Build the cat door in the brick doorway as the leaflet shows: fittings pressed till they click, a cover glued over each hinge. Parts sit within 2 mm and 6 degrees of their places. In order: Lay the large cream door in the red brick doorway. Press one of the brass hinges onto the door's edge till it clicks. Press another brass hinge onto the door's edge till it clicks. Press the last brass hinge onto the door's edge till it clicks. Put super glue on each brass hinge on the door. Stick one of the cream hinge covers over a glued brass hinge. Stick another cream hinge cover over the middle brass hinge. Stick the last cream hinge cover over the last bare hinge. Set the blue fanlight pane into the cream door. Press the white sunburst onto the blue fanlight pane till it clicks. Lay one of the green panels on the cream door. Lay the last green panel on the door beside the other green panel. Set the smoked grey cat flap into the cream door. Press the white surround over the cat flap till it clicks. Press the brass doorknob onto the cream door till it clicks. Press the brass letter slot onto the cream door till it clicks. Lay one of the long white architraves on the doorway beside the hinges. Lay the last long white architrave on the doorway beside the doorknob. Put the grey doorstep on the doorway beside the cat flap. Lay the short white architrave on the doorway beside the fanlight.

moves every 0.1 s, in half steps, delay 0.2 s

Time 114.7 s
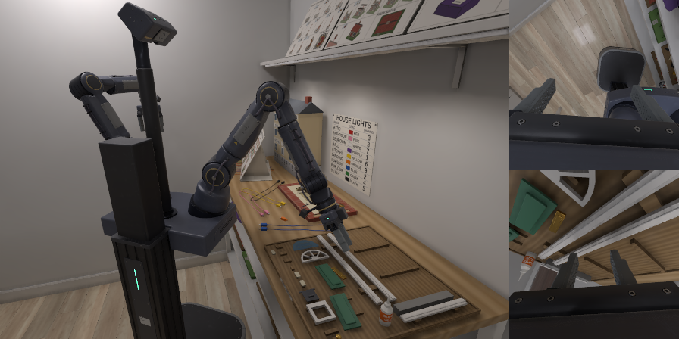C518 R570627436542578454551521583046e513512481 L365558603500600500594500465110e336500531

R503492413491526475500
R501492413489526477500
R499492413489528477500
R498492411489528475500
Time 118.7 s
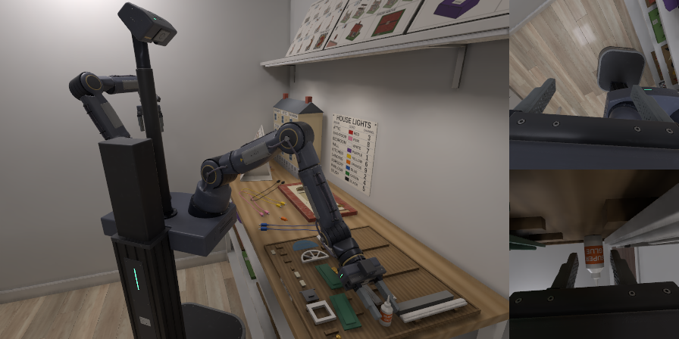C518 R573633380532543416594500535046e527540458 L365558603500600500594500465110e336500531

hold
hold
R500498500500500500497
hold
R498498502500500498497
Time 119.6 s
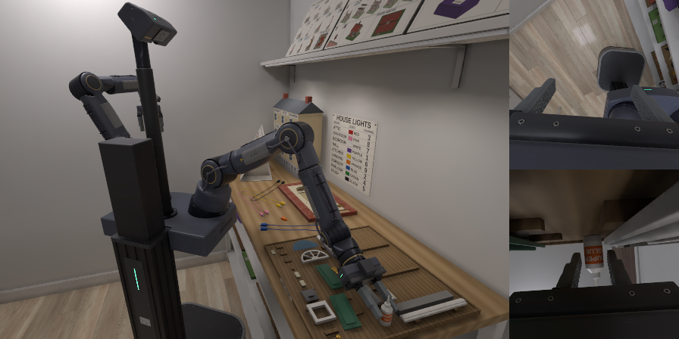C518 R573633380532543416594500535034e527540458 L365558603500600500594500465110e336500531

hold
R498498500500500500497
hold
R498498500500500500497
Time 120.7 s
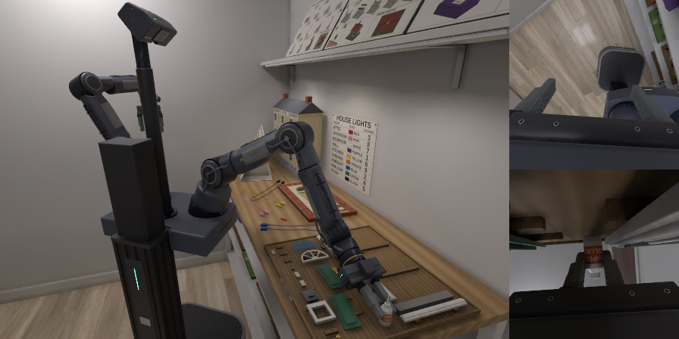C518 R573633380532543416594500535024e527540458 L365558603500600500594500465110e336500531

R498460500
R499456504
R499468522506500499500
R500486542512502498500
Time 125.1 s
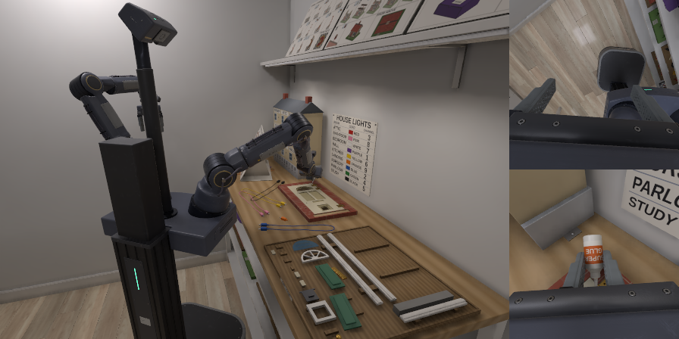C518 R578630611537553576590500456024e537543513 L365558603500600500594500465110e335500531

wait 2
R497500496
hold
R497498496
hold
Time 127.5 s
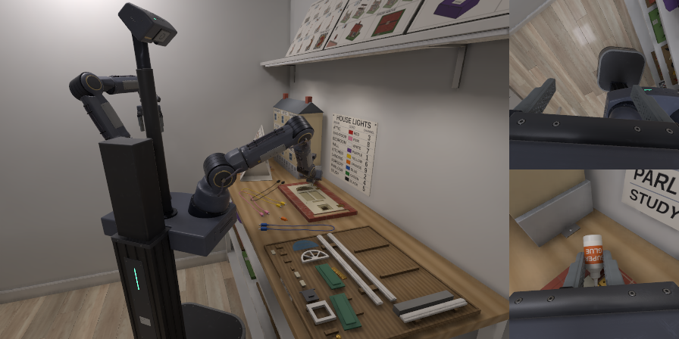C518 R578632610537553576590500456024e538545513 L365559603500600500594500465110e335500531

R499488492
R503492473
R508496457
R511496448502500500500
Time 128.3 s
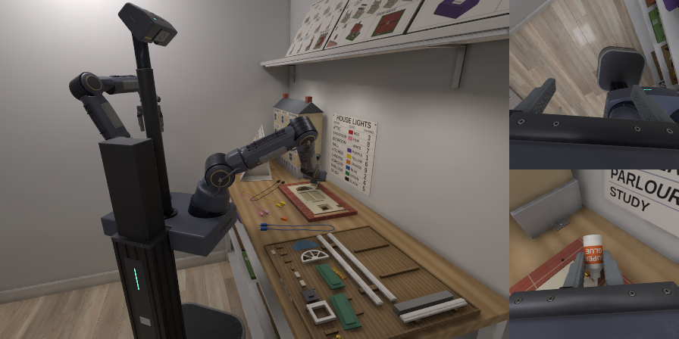C518 R581630599537553576590500456024e540545502 L365558603500600500594500465110e335500531

R498508498
R498508498
R498506498
hold
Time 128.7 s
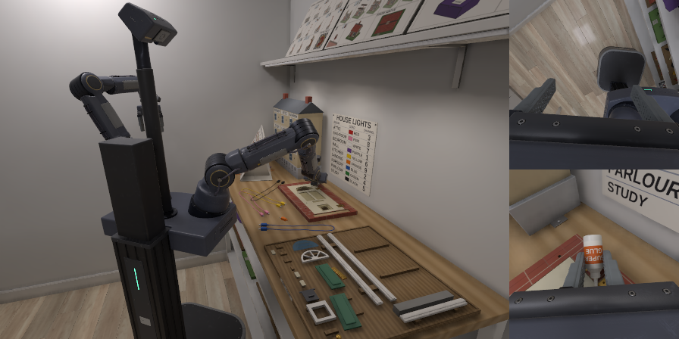C518 R582633598537553576590501456024e541547500 L365558603500600500594500465110e335500531

hold
hold
R498492500
R498484498
R499482496
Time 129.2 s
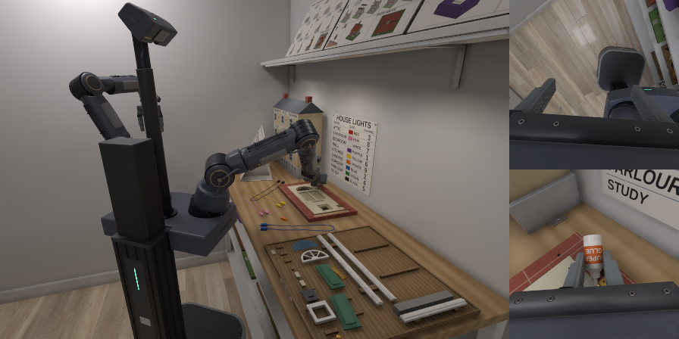C518 R581633598537553576590500456024e541547500 L365558603500600500594500465110e335500531

R501488490
R506494471
R512496450
R515496433e503522419
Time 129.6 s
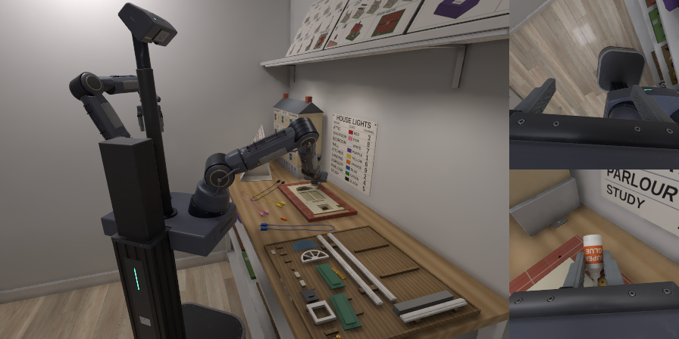C518 R582630597537553576590501456024e540545499 L365559603500600500594500465110e335500531

R517498419e501534399
R519500415e496544392
R519498415
R521498413
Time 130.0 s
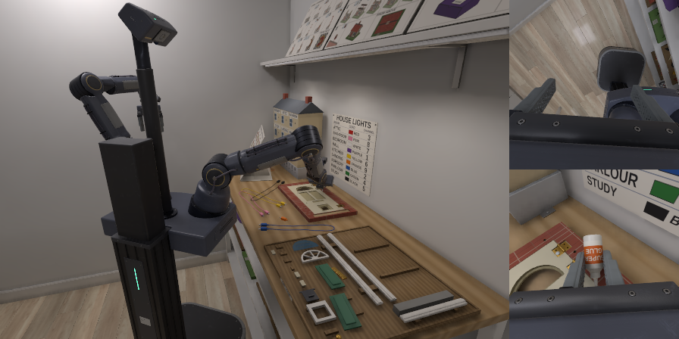C518 R586630579537553576590500456024e540552477 L365558603500600500594500465110e335500531

R519498415
R519498413
R519498417
R518498425
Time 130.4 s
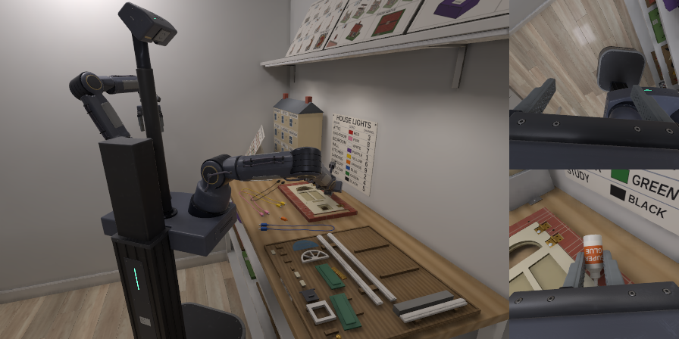C518 R590630562537553576590500456024e536561459 L365558603500600500594500465110e336500531

R513498444
R507500465
R502504484
R499506496
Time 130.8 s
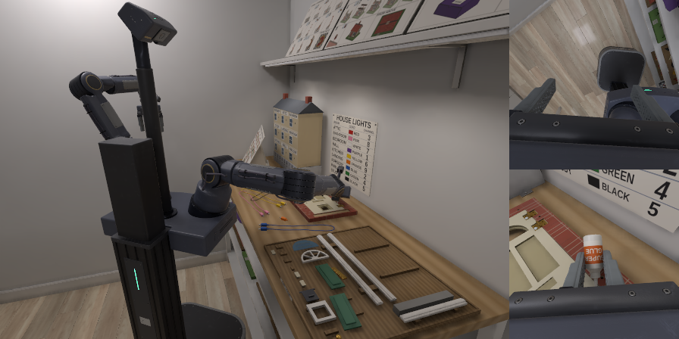C518 R594630547537553576590500456024e528573444 L365558603500600500594500465110e336500531

R498510498
R498510500
R498508500
hold
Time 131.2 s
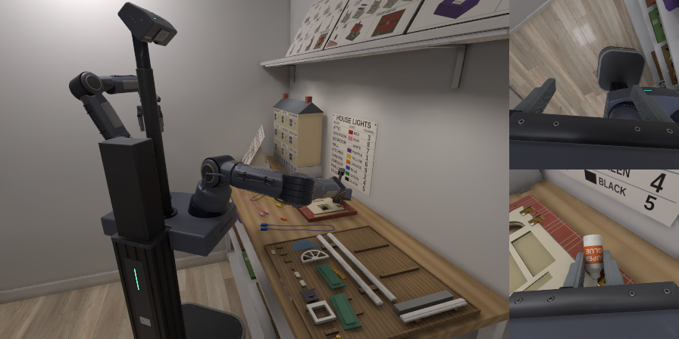C518 R594632546537553576590500456024e527576443 L365558603500600500594500465110e336500531

hold
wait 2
R498498502
hold
hold
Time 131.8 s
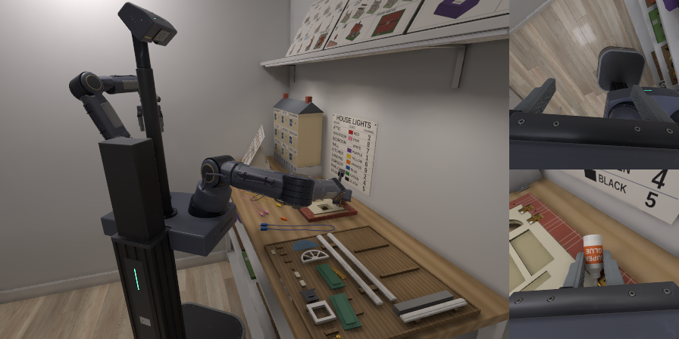C518 R594633546537553576590500456024e527577443 L365558603500600500594500465110e336500531

hold
R498480500
R498458500
R498440500
R497432496
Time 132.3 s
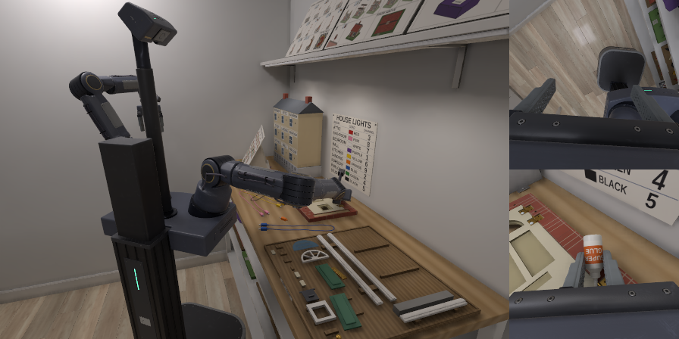C518 R594630546537553576590500456024e527573443 L366558603500600500594500465110e336500531

R496448484494498499500
R492474469488496500500
R491492445478494501500
R487502421470494502500
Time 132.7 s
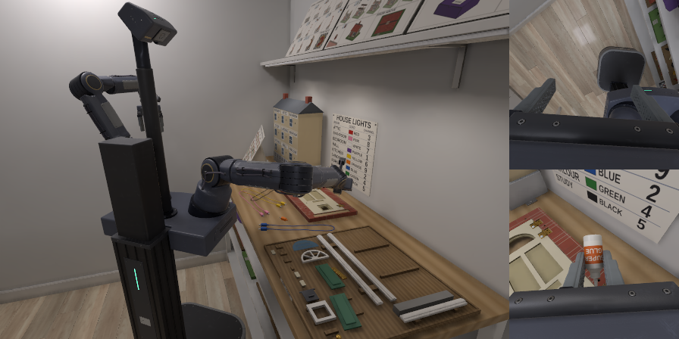C518 R594619545537554576590499457024e525566442 L365558603500600500594500465110e336500531

R486504409466494501500
R483504405464492501500
R485502403464492503500
R485502405464492503500
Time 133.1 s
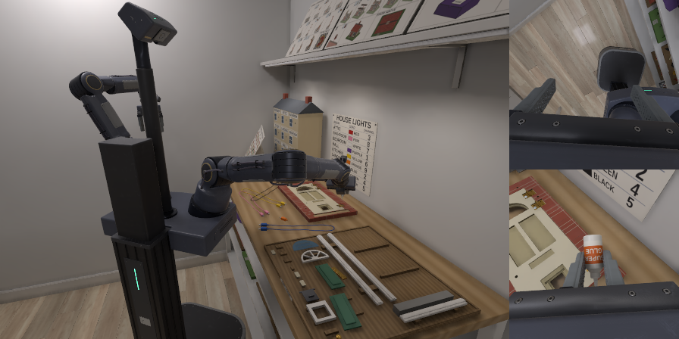C518 R591619526533572562592490463024e517552438 L365558603500600500594500465110e336500531

R485504405464492501500
R485504401464492501500
R485502401464492503500
R485500403462492503500e480432533
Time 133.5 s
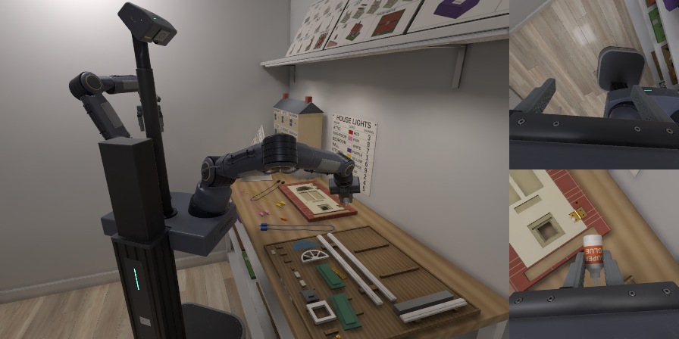C518 R589620508529585544594483471024e512544438 L365558603500600500594500465110e336500531

R485500401462492501500e483412555
R487498401462492501500e485424556
R487498399462492501500e488446546
R485498403464492503500e490462534
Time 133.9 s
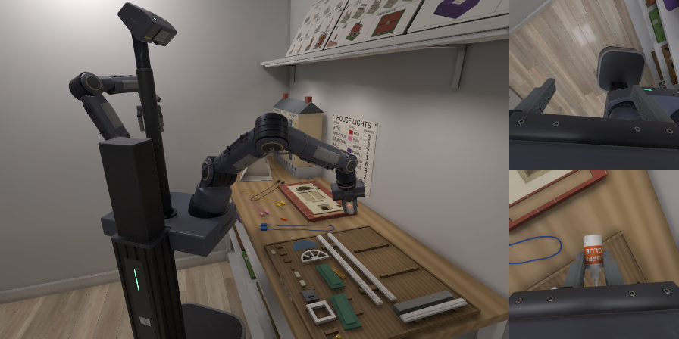C518 R586621486525594521596478482024e507531444 L365558603500600500594500465110e336500531

R485498401464492503500e495466537
R487498403464492501500e500466546
R487496401462492501500e505468552
R487494403462492501500e509474549
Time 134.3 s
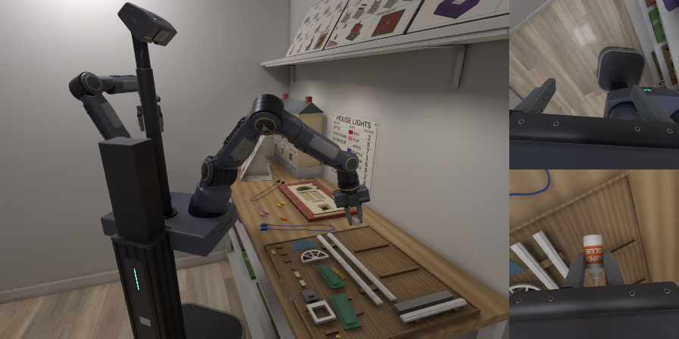C518 R583621464523597496597476495024e505521452 L365558603500600500594500465110e336500531

R487494401462492501500e512480547
R485494405464494501500e516488542
R485494403464494501500e516496532
R487494403464492501500
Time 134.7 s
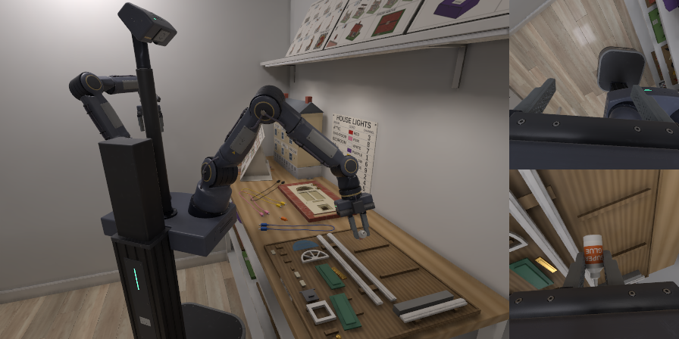C518 R580620442523592470597478508024e507515463 L365558603500600500594500465110e336500531

R487494403462492501500
R487494401462492501500
R487494405464492501500
R487492405464492501500
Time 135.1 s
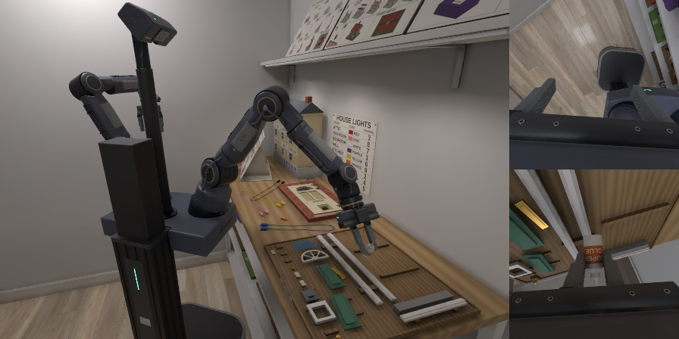C518 R577619417525579444597484520024e511516467 L365558603500600500594500465110e336500531

R488492407464492501500e520526481
R490494407462492501500e519532473
R488512411464494501500e526546464
R489532417468494500500
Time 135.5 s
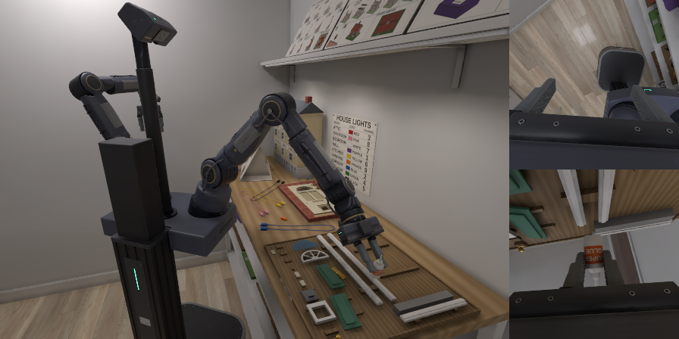C518 R575618399528564428595491529024e515520465 L365558603500600500594500465110e336500531

R492550441476494499500
R495562464486496500500
R496548486494498499500
R498528498
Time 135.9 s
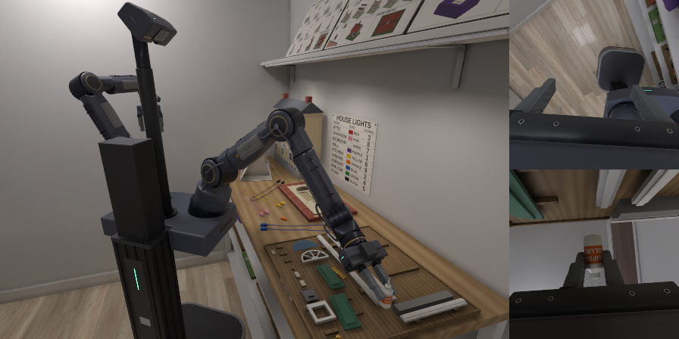C518 R573624382531546417594499535024e520532457 L365558603500600500594500465110e336500531

R498516502
R498510502
R498506500
R498504500
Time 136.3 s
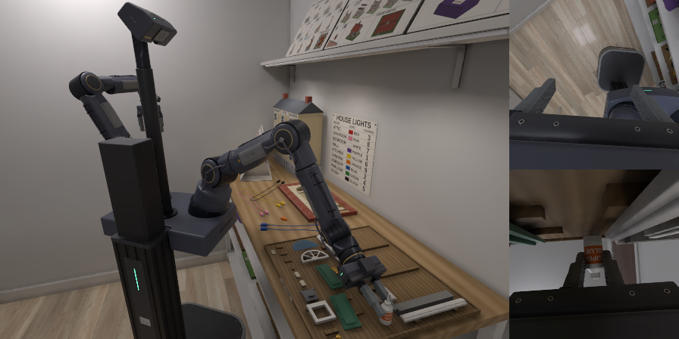C518 R573632380532543416593500535024e523539454 L365558603500600500594500465110e336500531

hold
hold
hold
R498500500500500500521
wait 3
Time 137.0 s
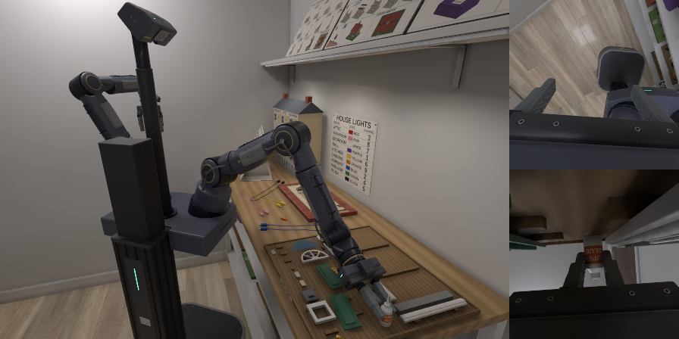C518 R573633380532543416593500536024e523539453 L365558603500600500594500465110e336500531

hold
hold
hold
hold
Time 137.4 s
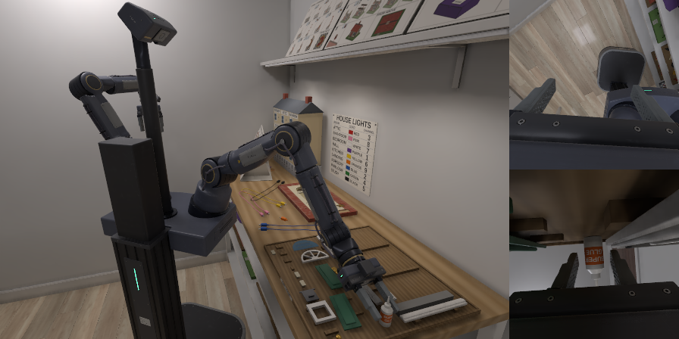C518 R572633380532543416593500535045e523540453 L365558603500600500594500465110e336500531

R497484506
R494470513
R491454521
R489446526500500500483
R489446526500498502500
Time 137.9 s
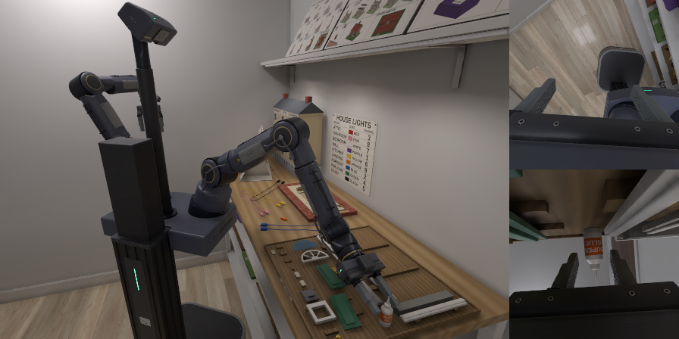C518 R572628382532543416593500536045e522534456 L365558603500600500594500465110e336500531

R489460526503496506500
R488480530506488511500
R487496536508480517500
R487506538511476521500
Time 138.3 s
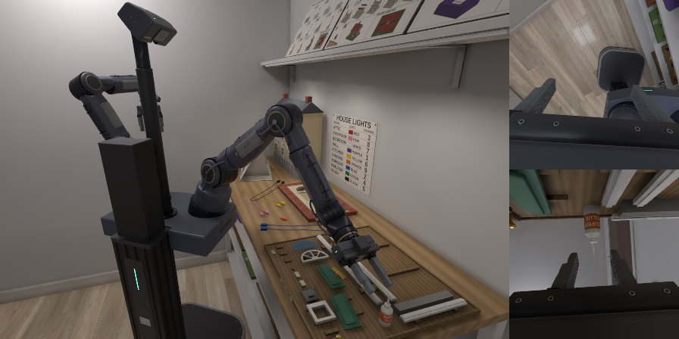C518 R570619387533546417592502538038e518527460 L365558603500600500594500465110e336500531

R485508540511474523500
R483508543513474522500
R484508545513472522500
R484508545513472522500
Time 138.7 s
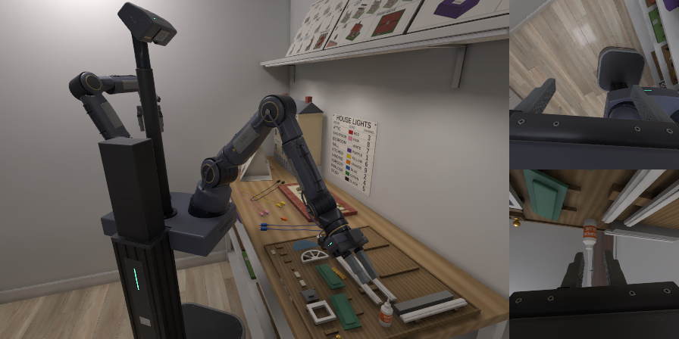C518 R567621396539558428582513555028e514520463 L365558603500600500594500465110e336500531

R483508543513472522500
R483508543511472523500
R483508543511474523500
R481508541513474522500
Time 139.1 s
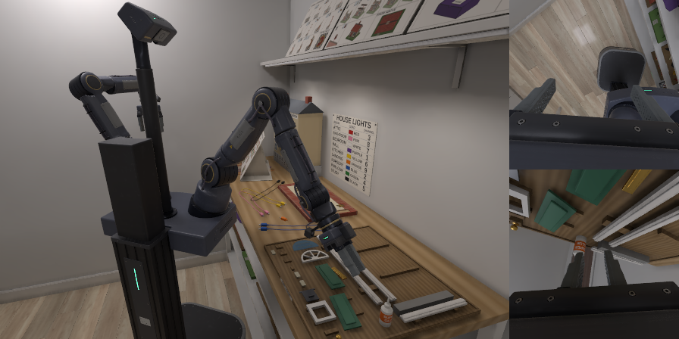C518 R563623406542571443565520573028e509515466 L365558603500600500594500465110e336500531

R476508535513474522500
R469506524511472523500
R464506515513472522500
R460506505513474522500
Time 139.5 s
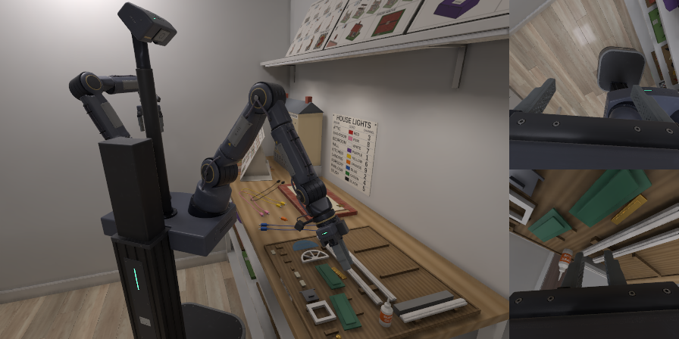C518 R559625414539583459545522587028e507511470 L365558603500600500594500465110e336500531

R458506500511474523500e498500498
R453508498511474523500e506504503
R454506500513472522500e510506503
R453506498513472524500e512508500
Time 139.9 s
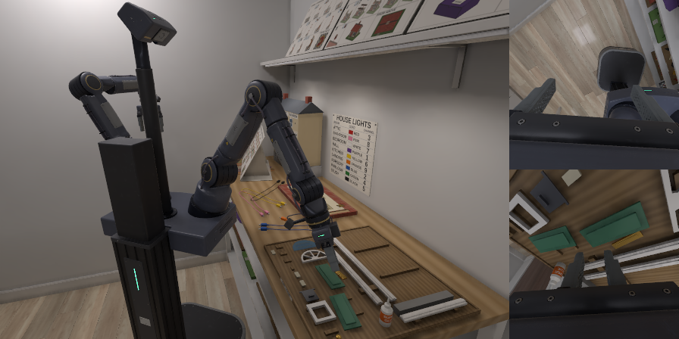C518 R550626415530592474522520595028e504510469 L365558603500600500594500465110e336500531

R453506498511472525500e516510500
R451506498511472523500
R453506498513474522500
R453504496513476522500
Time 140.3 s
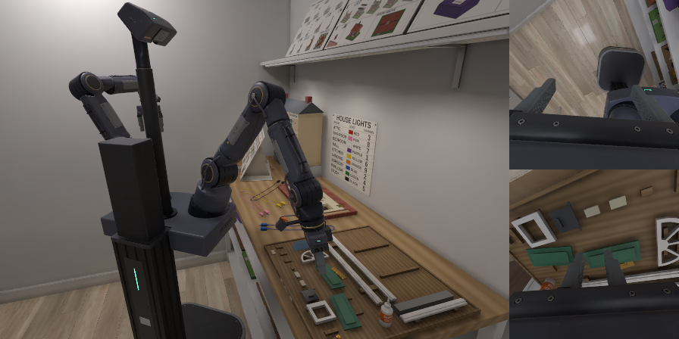C518 R539628415516598489495512599028e507512469 L365558603500600500594500465110e336500531

R457504498511476521500
R468504500508482515500
R480500499503488510500
R490498499501494506500
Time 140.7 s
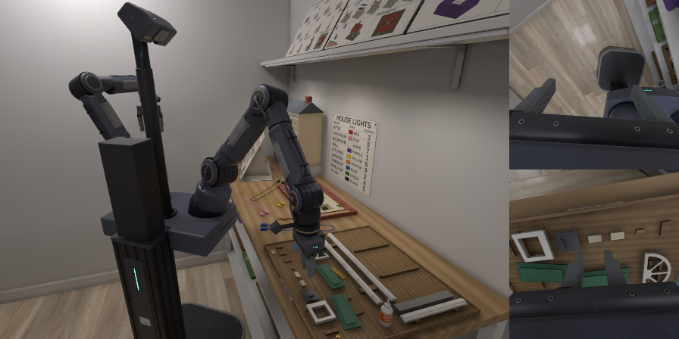C518 R530629415503600499478502598028e508514466 L365558603500600500594500465110e336500531

hold
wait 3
R500500500
R500502502
hold
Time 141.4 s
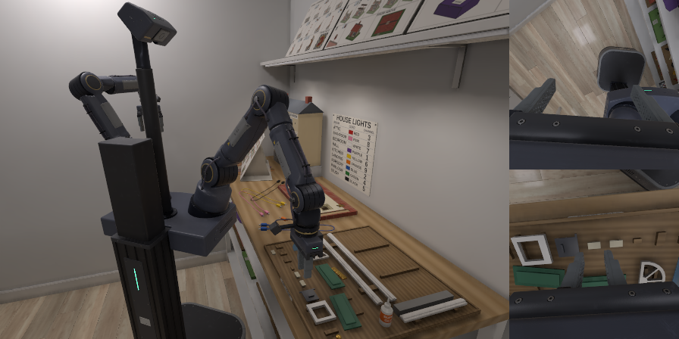C518 R529629414499600499475500597028e508515466 L365558603500600500594500465110e336500531

hold
R500498500
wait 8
R498506500
R498514500
R498526500502500500500
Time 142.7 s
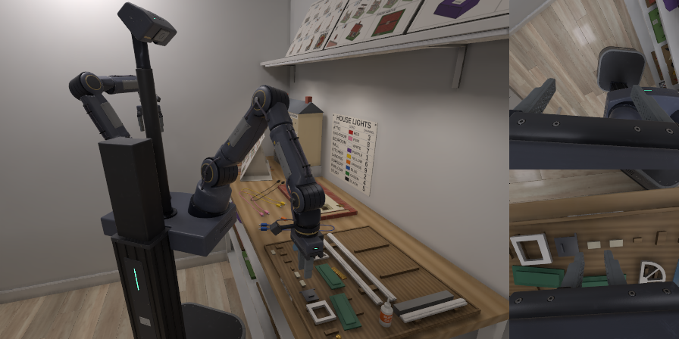C518 R529629415499600499475500597028e509515466 L365558603500600500594500465110e336500531

R498532500
R498528500
R498520500
R498512500500500498500
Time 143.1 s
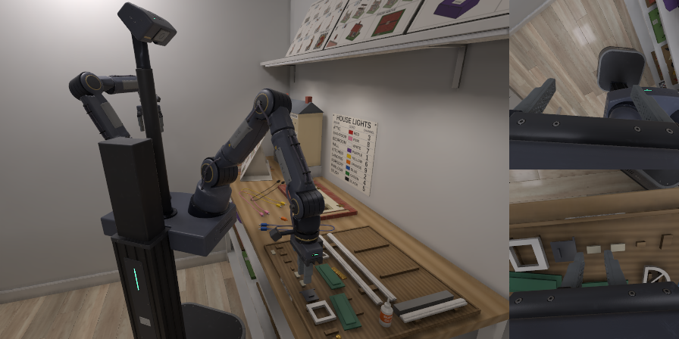C518 R529635414499600500475499597028e510517463 L365558603500600500594500465110e336500531

R498506500
hold
hold
R500498500500500500471
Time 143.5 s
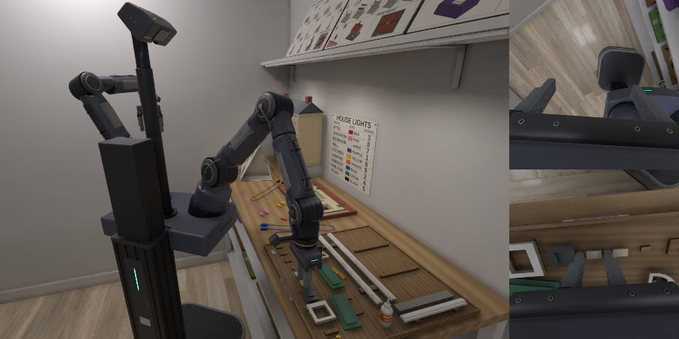C518 R529638414500600500475500597028e511519461 L365558603500600500594500465110e336500531

hold
hold
hold
hold
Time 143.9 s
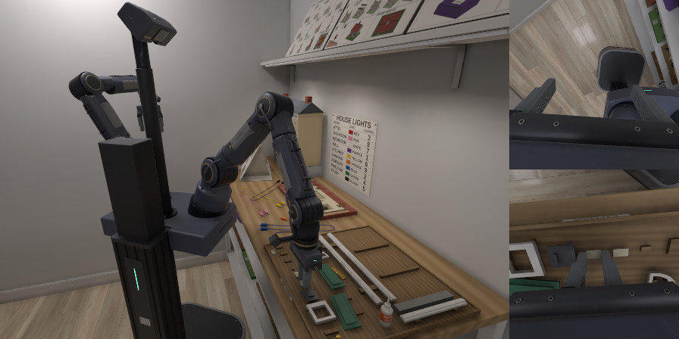C518 R529638414500600500475500597021e511519461 L365558603500600500594500465110e336500531

hold
R498490500
R498480500
R498470502
R501466504
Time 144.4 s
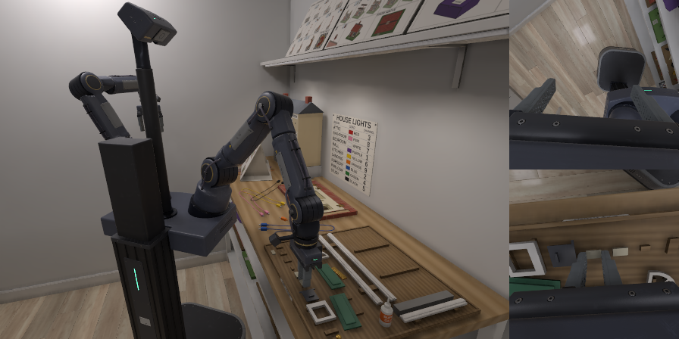C518 R529637414500600500475500597021e511519462 L365558603500600500594500465110e336500531

R510474511500494500500
R521486521500488500500
R540494539500478500500
R555498553500470500500
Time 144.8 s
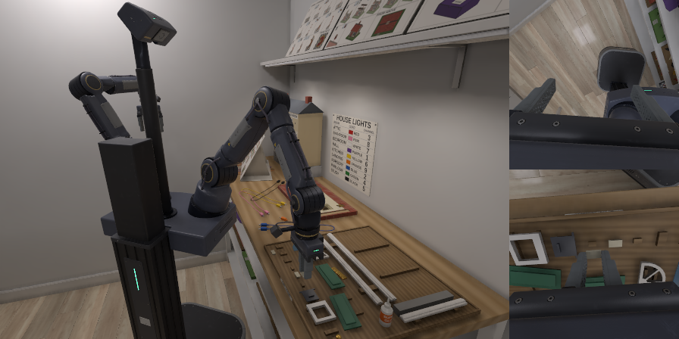C518 R530631416500600500472500596021e509516465 L365558603500600500594500465110e336500531

R565500562500464500500
R567498564500462500500
R567498566500462500500
R567498564500464500500
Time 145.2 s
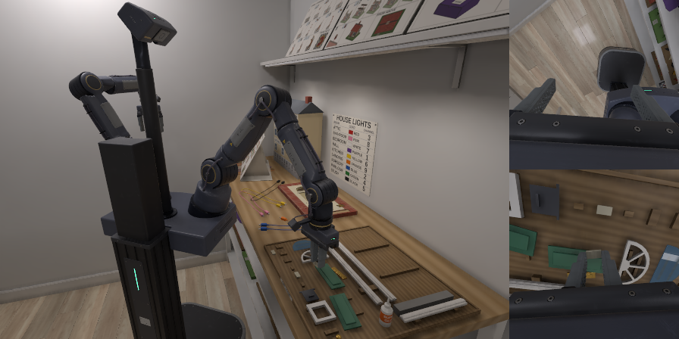C518 R545631430500600500446500584021e512514471 L365558603500600500594500465110e336500531

R569500565502464500500
R569500565500464500500
R567500566500462498500
R565498566500462498500
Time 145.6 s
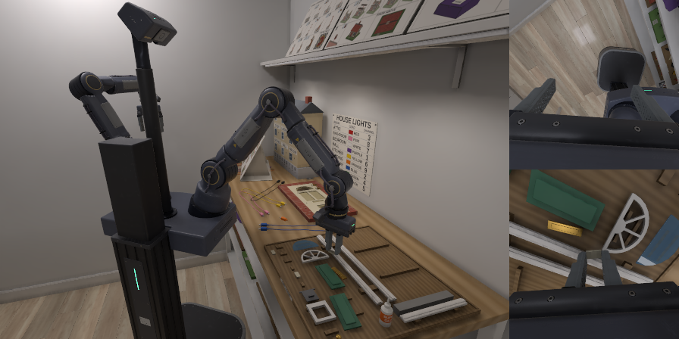C518 R560631444499600500425499566021e515516475 L365558603500600500594500465110e336500531

R567498566500462500500
R567498566500462500500e525522509
R567500564502464500500
R567498564502464500500
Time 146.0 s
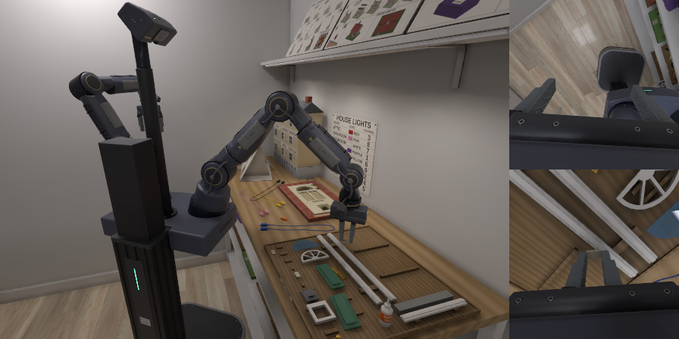C518 R575631458499600500409500542021e520520479 L365558603500600500594500465110e336500531

R565498564500462498500
R565498564500462498500
R567498564500464500500
R569500565500464500500
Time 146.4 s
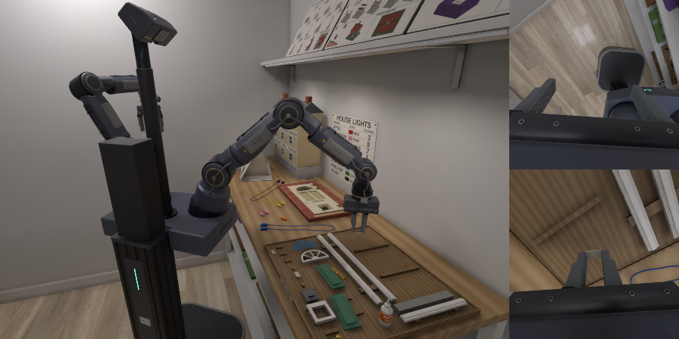C518 R590631473500600500401500514021e527526482 L365558603500600500594500465110e336500531

R567500566500462498500
R563498566500462498500
R545498569500464500500
R526498573502462500500
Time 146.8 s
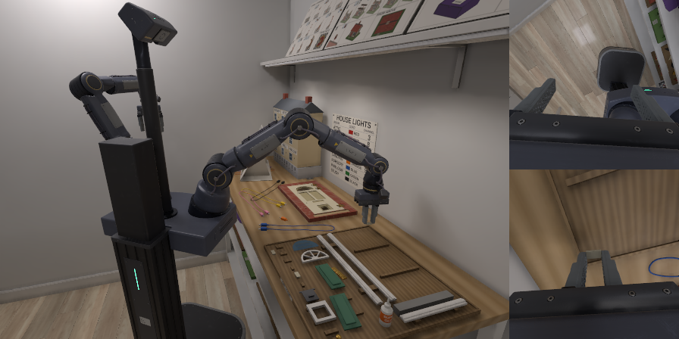C518 R604631485499600500401499489021e534534486 L366558603500600500594500465110e336500531

R500496577502462498500e503502522
R479496586500462500500e493486523
R467496587500464500500
R465498587500464500500
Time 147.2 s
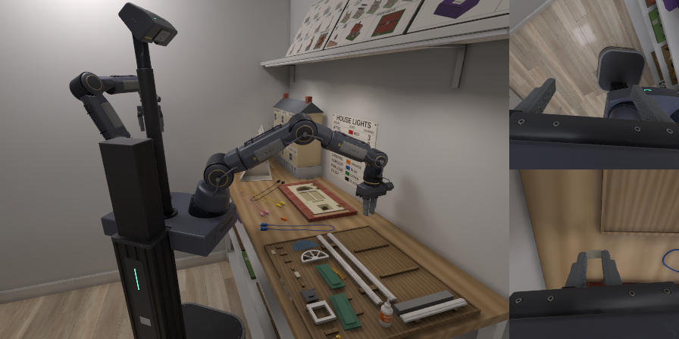C518 R608631503500600500408500461021e537540492 L366558603500600500594500465110e336500531

R465498585500464500500
R465498587500462500500
R465498587502462500500
R465498587502464500500
